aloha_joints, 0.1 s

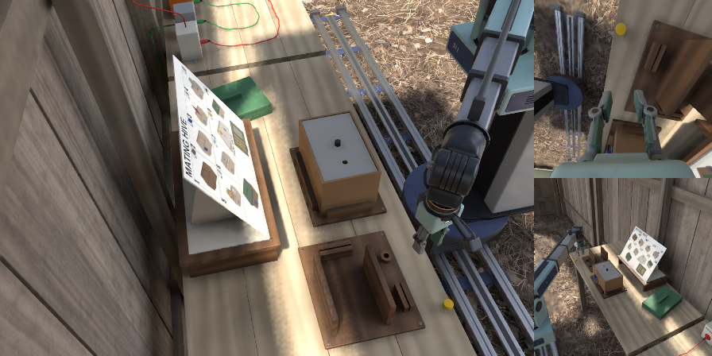R joints -51 94 154 153 0 -94 -55, 533 593 134, 0 0 -100, 96 28 0, 36. Torso joints 638. Camera 919 1073 987, -7 -66 -75, -98 18 -7
[-0.888, 1.641, 0.154, 0.153, -0.004, -1.641, -0.968, 0.37, 0.638]

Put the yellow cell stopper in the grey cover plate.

[-0.958, 1.611, 0.172, 0.172, -0.004, -1.611, -0.687, 0.37, 0.638]
